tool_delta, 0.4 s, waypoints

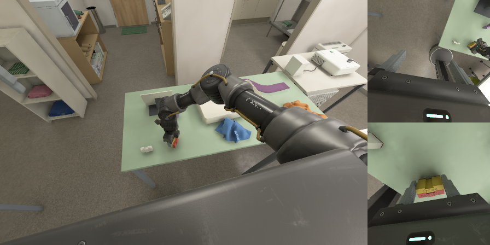R -68 729 362, 1 100 0, 32 0 95, 61. L -494 245 260, 0 100 0, 97 0 24, 110. Base. Head -14 56. Camera 1543, 0 83 56, 100 0 0

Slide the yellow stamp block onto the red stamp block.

R500500500500500500523 L501500500 B500500500 E501500
